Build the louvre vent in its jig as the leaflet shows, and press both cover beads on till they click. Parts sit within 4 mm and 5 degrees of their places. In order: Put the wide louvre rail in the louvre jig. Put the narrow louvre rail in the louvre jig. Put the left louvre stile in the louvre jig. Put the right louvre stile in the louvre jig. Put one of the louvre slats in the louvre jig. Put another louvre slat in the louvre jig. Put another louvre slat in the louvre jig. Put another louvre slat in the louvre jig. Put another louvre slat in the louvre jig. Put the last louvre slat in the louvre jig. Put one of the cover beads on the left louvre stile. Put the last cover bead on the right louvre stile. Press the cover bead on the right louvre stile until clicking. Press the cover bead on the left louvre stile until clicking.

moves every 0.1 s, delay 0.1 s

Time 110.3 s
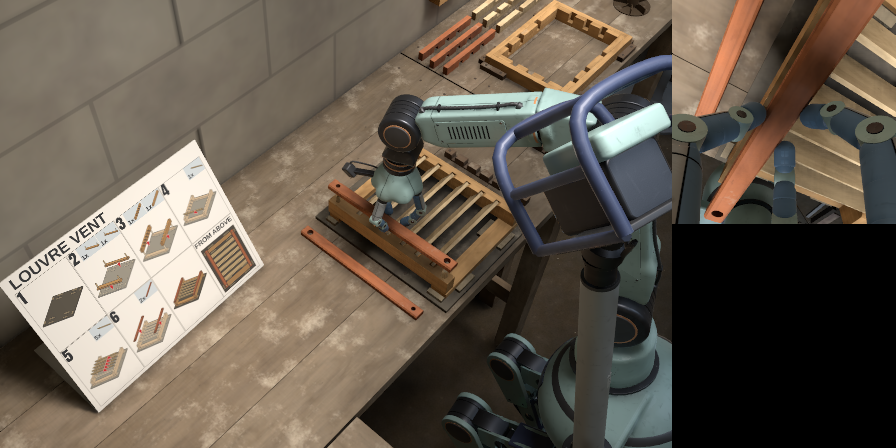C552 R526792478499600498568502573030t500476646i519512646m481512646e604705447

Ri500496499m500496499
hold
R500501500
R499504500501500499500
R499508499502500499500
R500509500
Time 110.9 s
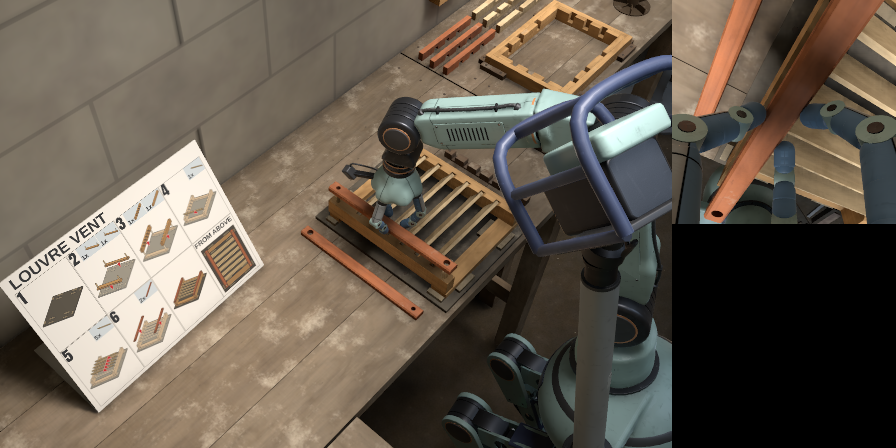C552 R526793478499600498568502573031t500476646i519512646m481512646e604705448

R501509500
R500510500
R500510500
R500508500
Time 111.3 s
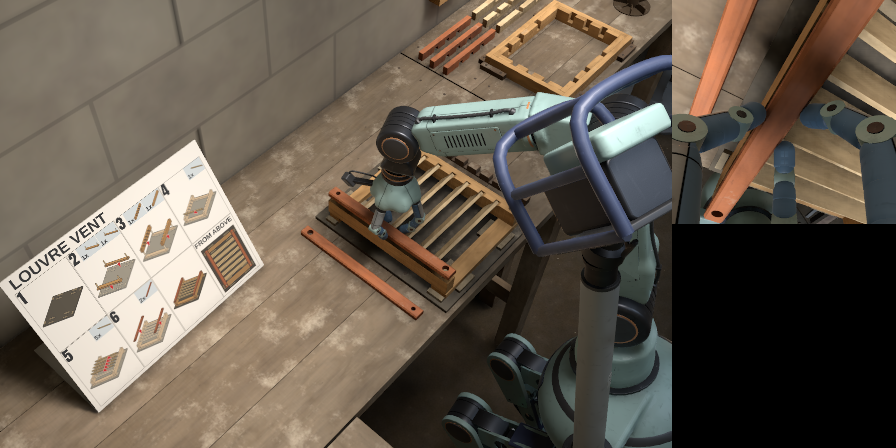C552 R526797478500600500568501573031t500476646i519512646m481512646e603706448

R500506500
R500503500
hold
hold
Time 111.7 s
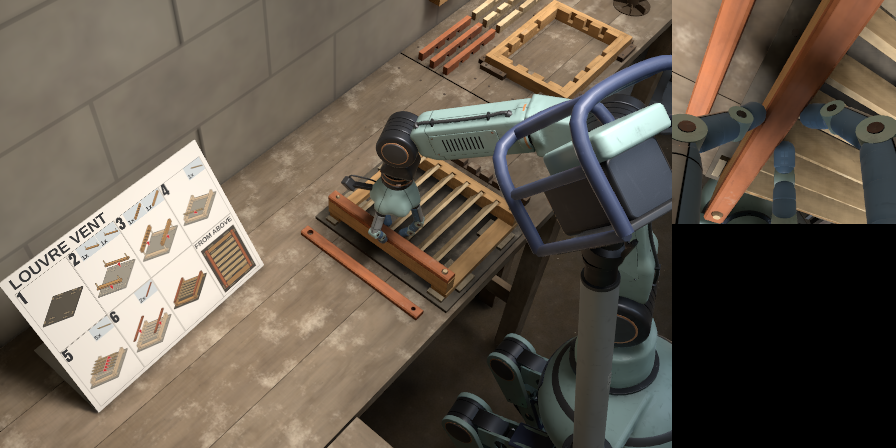C552 R526800478499600500568501573031t500475647i519512646m481512646e602706448

Rt500503499i500498500m500498500
R500500500t500501500i499500500m501500500
R500499500t500498500i502501500m498501500
R500497500t500496500i504502500m496502500
R500491500t500489499i511505500m489505500
R498485498t500490500m490505501
R487484491t500494500i507504501
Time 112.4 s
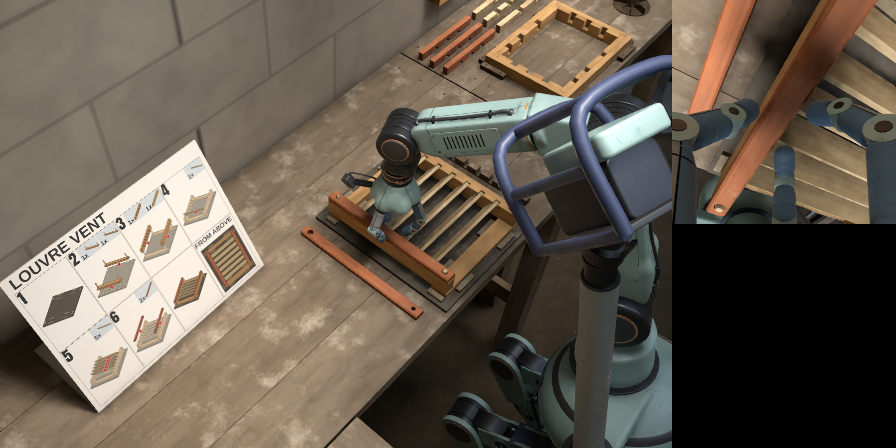C552 R525796477499600500568501573050t500466646i527516646m472516646e603706448

R477488483
R471502479500500499500
R472515479i501500500
R480526485
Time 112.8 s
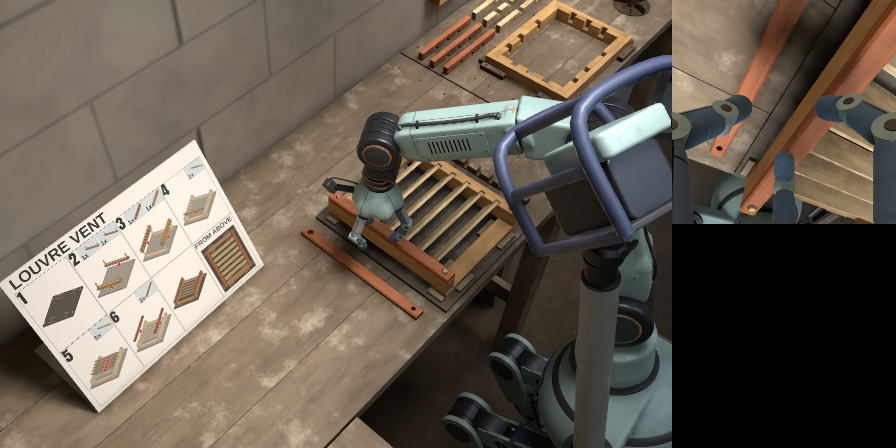C552 R516795470501600500568500573055t500464647i530518647m470518647e598707449

R489532492
R496527498
R499519499
R500510500
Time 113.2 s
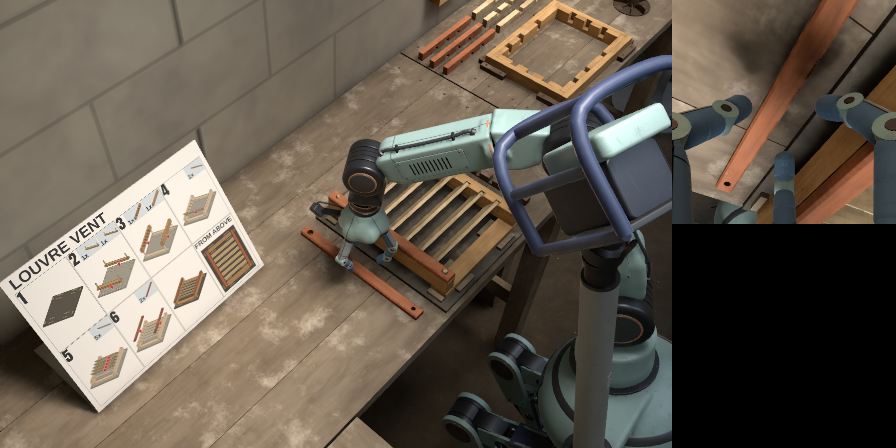C552 R511808467500600500568500573056t500464647i531518647m470518647e590711450

hold
hold
R500503500
R501507500
R501511500
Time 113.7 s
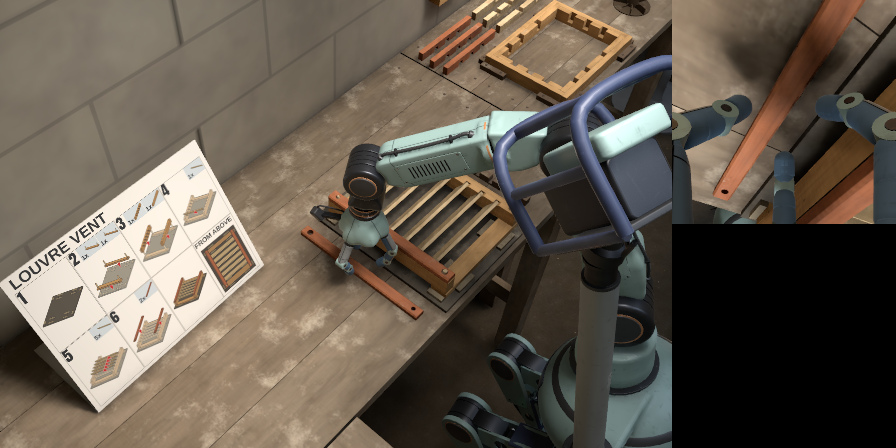C552 R511809467500600500568500573056t500464647i531518647m470518647e589711450

R500512500
R500511500
R500509500
R500505500
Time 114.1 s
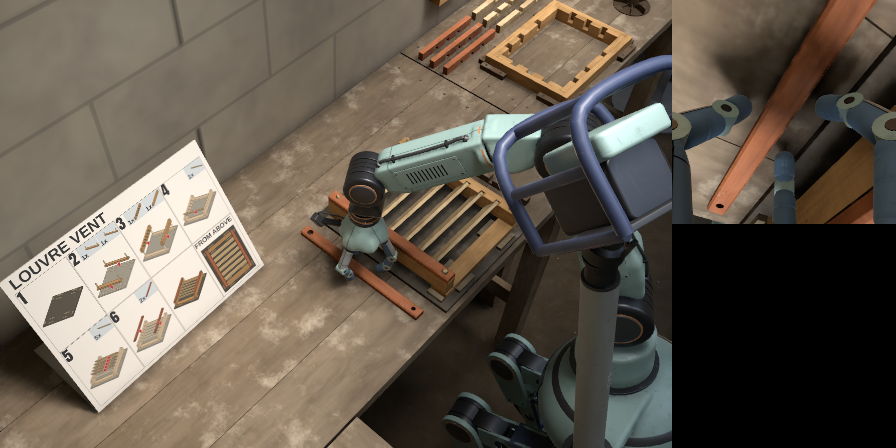C552 R511814467500600500568500573056t500464647i531518647m470518647e588712450

hold
hold
Rt500506500i495497500m505497500
Rt500512500i490494500m510494500
Rt500512500i490494500m510494500
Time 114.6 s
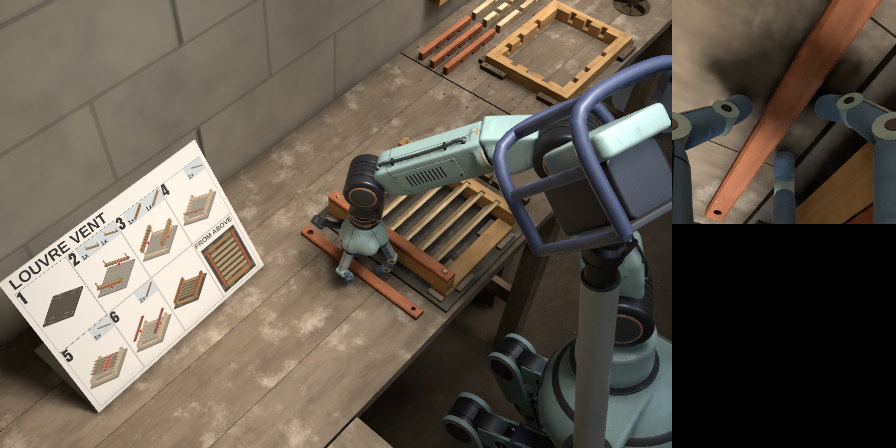C552 R511815467500600500568500573050t500467647i529516647m472517647e587712451

Rt500512500i490494500m510494500
Rt500501499i498499499m501499499
Rt500503498i497497498m503497498
R500499501
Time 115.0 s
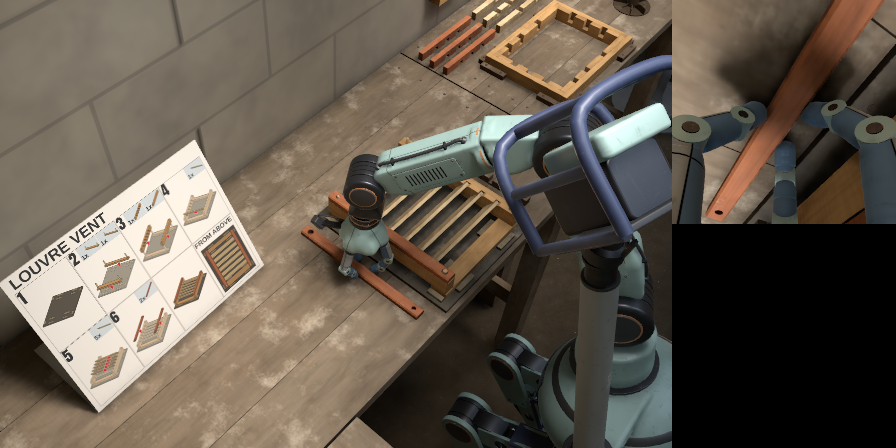C552 R511815467500600500568500573033t500475647i520513647m480513647e587712451

R500490500t500506498i496496498m505496498
R501479500501500502500m504496499
R503466501503500507500t500506498m503496499
R505456503505500512500i498496499
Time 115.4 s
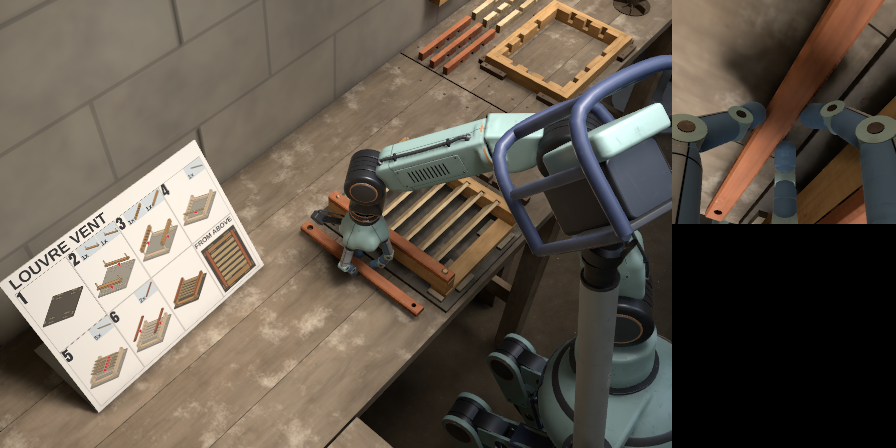C552 R511811467499600500568500573030t500475646i519512646m482512646e590711450

R510451506507500518500
R514451509508500520500
R519454514508500517500
R522458520507500512500i499496499m501496499
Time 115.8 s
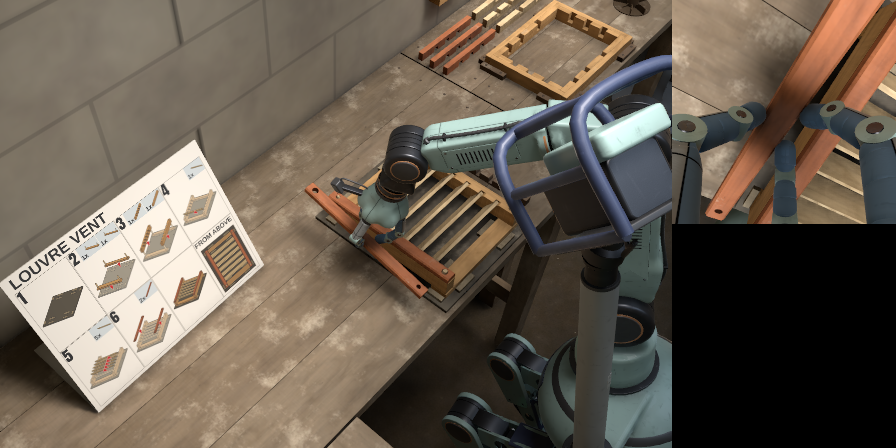C552 R515790470475596510567510574030t500475646i519512646m482512646e612703445

R527466526506500504500
R530473529505498499500
R526483526507490495500
R521490521510481493500
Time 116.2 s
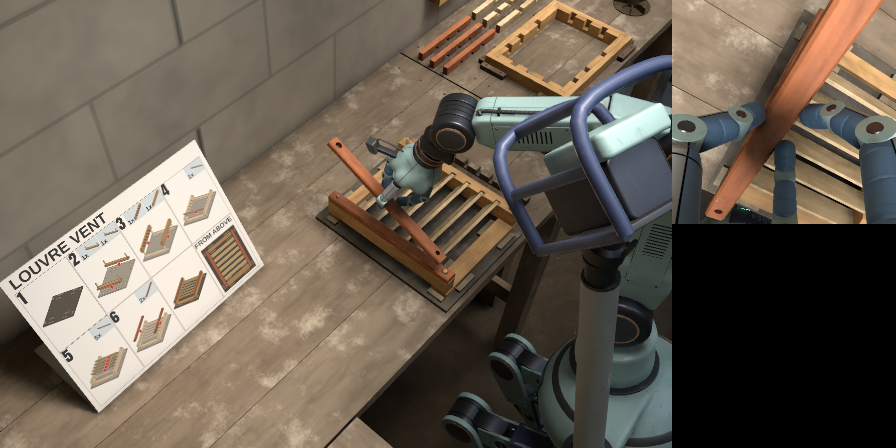C552 R526774481465592518564510576030t500475646i519511646m482512646e628701438

R517496517511477493500
R515498515511476493500
R514498514510476493500
R513499513510475492500
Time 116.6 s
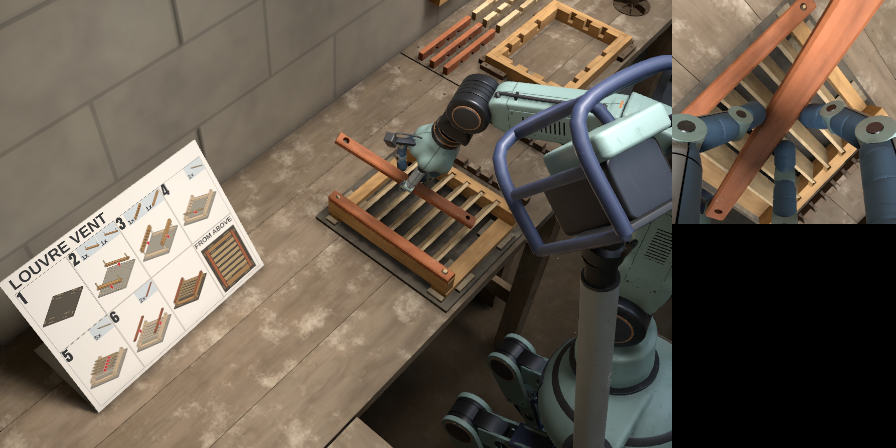C552 R535771490468592521532490594030t500475646i519511646m482512646e630701433

R512500511510475492500
R511501511510476493500
R511501511510476493500
R511501510510476492500
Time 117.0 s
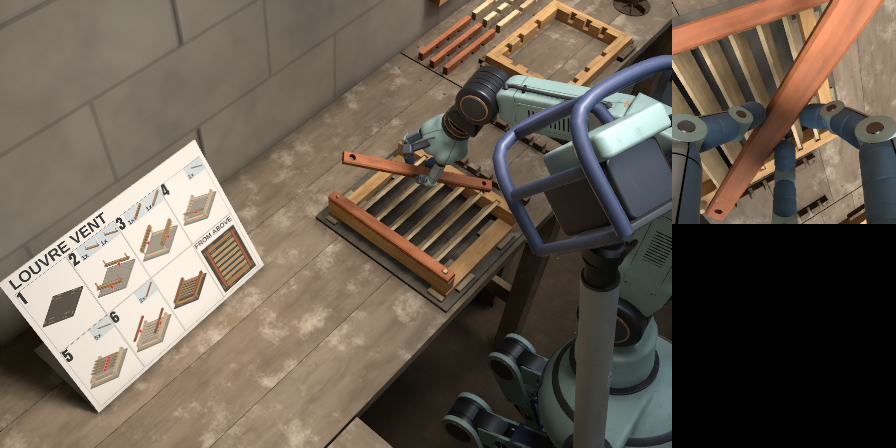C552 R540771495469592523498476597030t500475646i519511646m482512646e630701431

R510501510509475492500
R510501510509476492500m500495499
R510501511508476491500
R510501510507475490500
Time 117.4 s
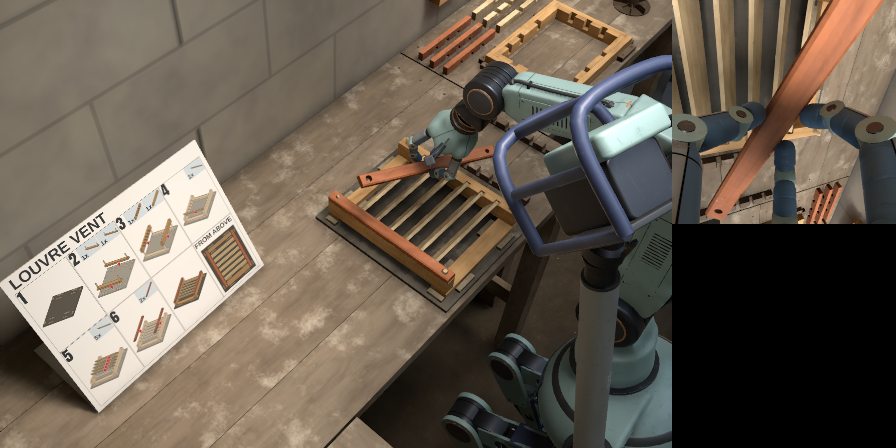C552 R544772499471593524460465585030t500475646i519511646m481511646e629701429

R509502510506475490500
R509503510505475490500
R509503510504475489500
R510503510504475489500
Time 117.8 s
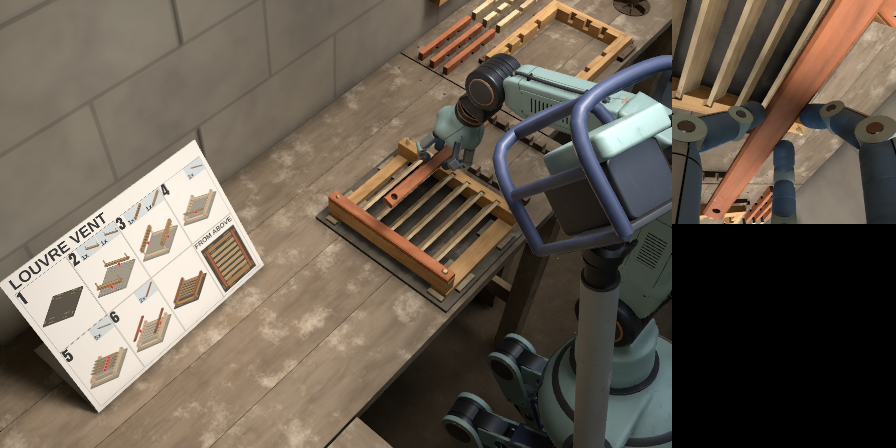C552 R549773504476594523427467560030t500475647i519511646m481511646e626701429

R510504510503475490500
R509504510502475490500
R509505510501475490500
R509506509500474490500
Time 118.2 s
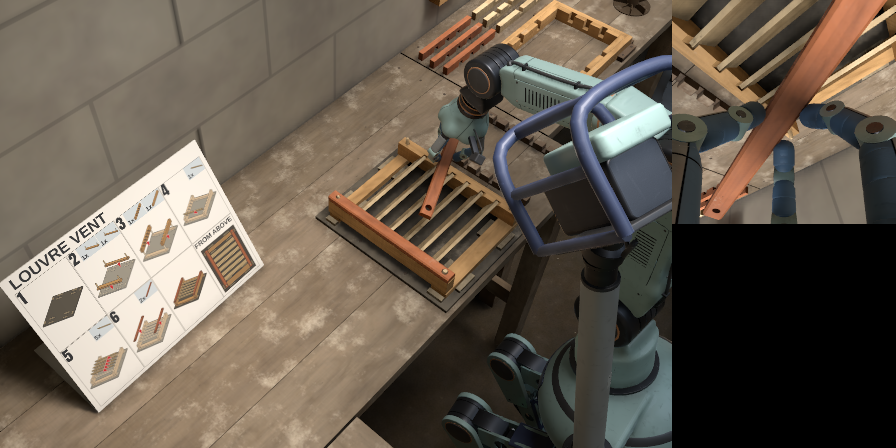C552 R553774508482597518406478526030t500475647i519511646m481511646e621701432

R509506509499474491500
R508508509498474491500
R508510510498474491500
R508512510498474492500
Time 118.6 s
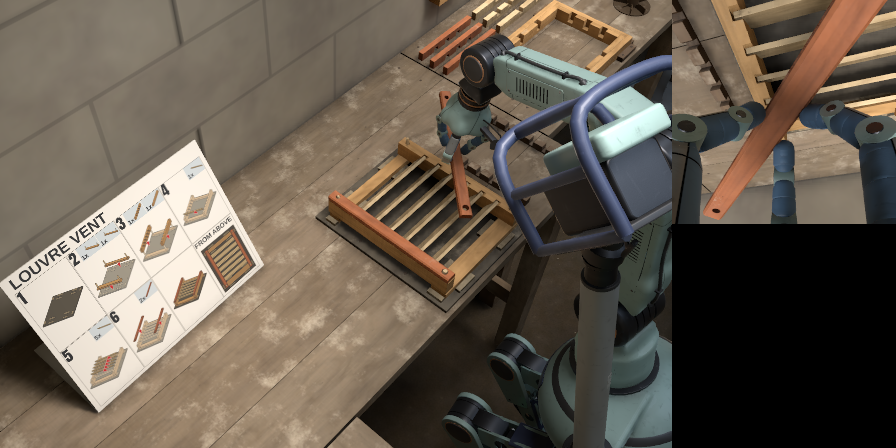C552 R557777512490599511401492487030t500475647i519511646m481511646e616702436

R508513509497474493500
R507515507496474494500
R505518506496475495500
R504520505497477496500
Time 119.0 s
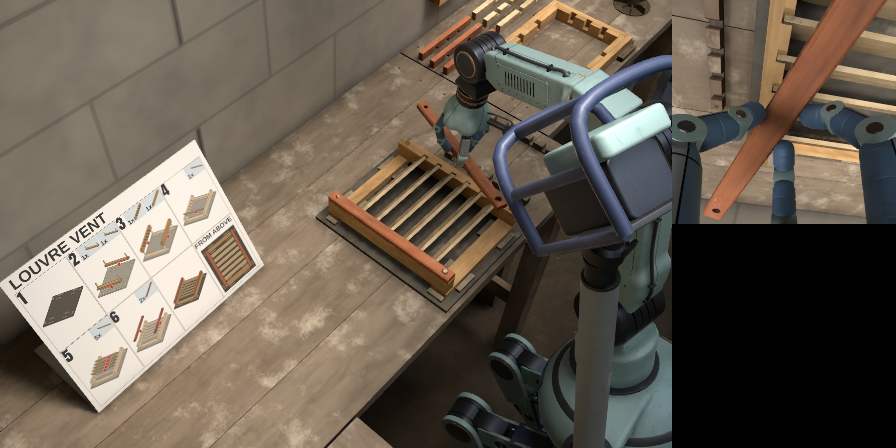C552 R561784516498600503416500446030t500475647i519511646m481511646e610704444

R503518503499482498500
R501515501499488499500
R500508499500494500500
hold
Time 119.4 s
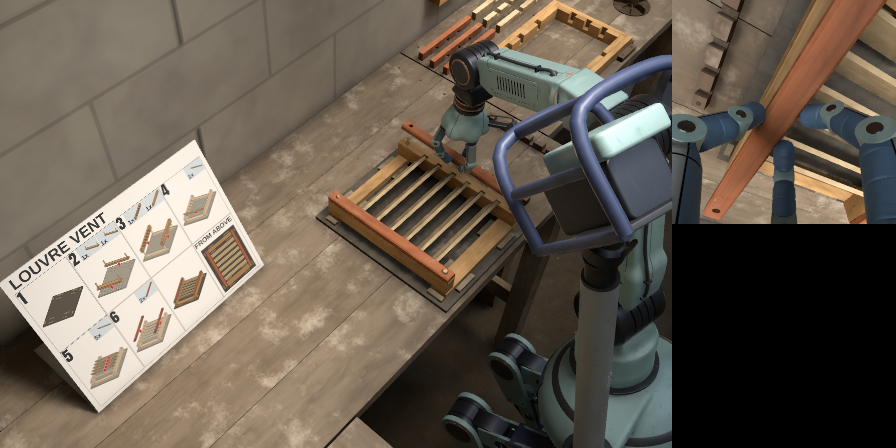C552 R562791517501600500431501428030t500475647i519511646m481511646e608704447

R500499500500500500500
hold
hold
R501505500501499500500
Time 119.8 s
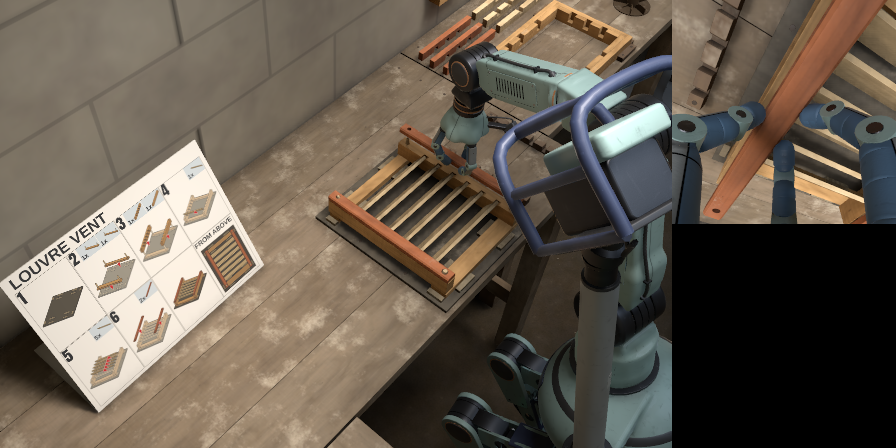C552 R562792517501600500432501427030t500475647i519511646m481511646e608704447

R501509499502499500500
R500510499502499499500
R500509500
R500510500500500500500
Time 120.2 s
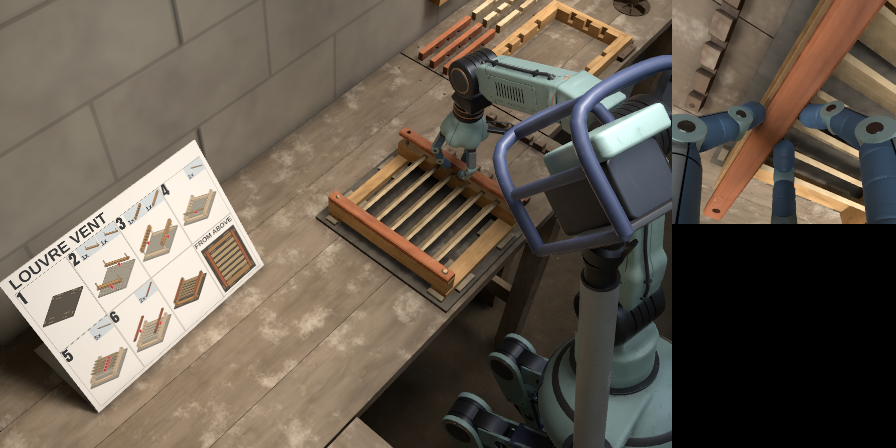C552 R562795517501600502433503426030t500475647i519511646m481511646e608704447

R500510500
R501508500
R500506500
R500503500
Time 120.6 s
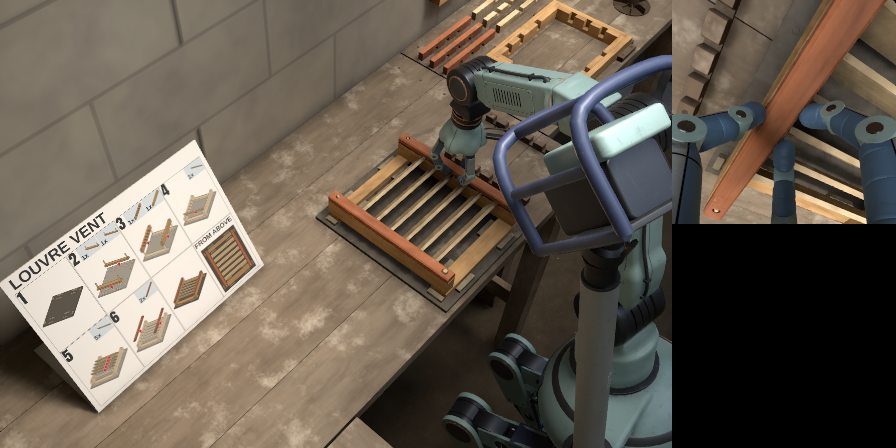C552 R562799517501600502433503426030t500475647i519511646m481511646e607705448

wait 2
Rt500503499i500498500m500498500
R500500500t500499500i499500500m501500500
R500499500t500498500i502501500m498501500
R500498500t500496500i504502500m496502500
R500493500t500494500i508504500m492504500
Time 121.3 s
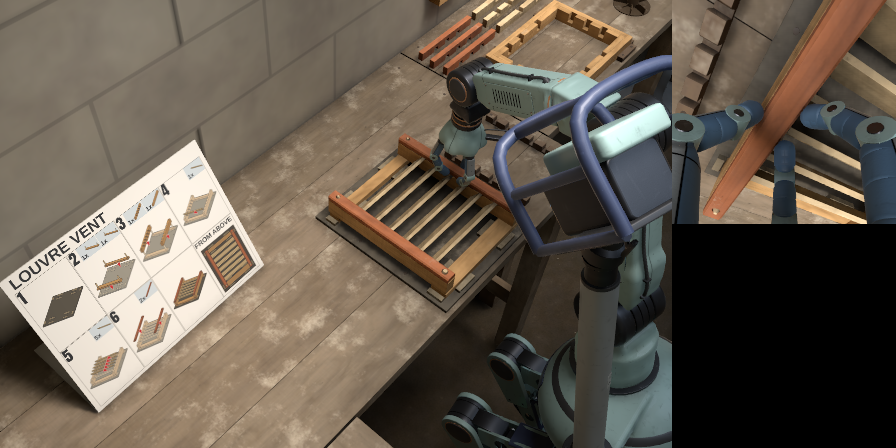C552 R562799517501600502433503426033t500473647i519512646m481512646e607705448

R500489500
R500489500i505502501
R500490500
hold
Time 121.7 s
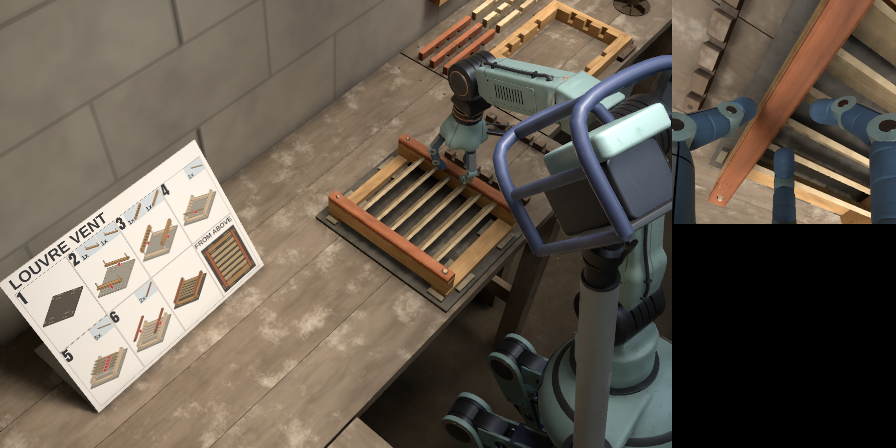C552 R562795517501600503433503426047t500468647i527516646m474515646e608704447

R500498500m499500500
R500500500
hold
Rt500505500i496497500m504498501
R501500500502500502500
R502499501504500504500t500505500i495497500m504498500
